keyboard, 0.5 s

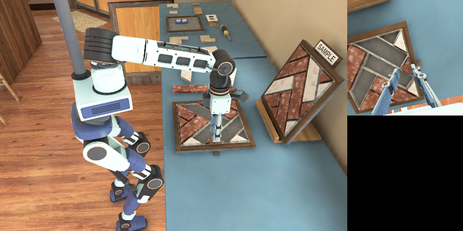R 131 691 741, 0 100 0, 6 0 -100, 39. Base. Camera 1609, -2 63 77, 100 3 0

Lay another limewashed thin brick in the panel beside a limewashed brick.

> d31 r25 w116 e22 z28
